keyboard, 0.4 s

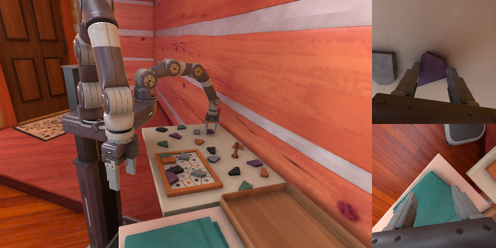R -158 363 466, -1 100 0, 33 0 94, 65. L 215 582 1338, 0 100 0, 98 0 -19, 52. Base. Camera 614, 2 38 93, 100 -5 0

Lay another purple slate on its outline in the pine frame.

L> a13 r31 s20 q10 x8
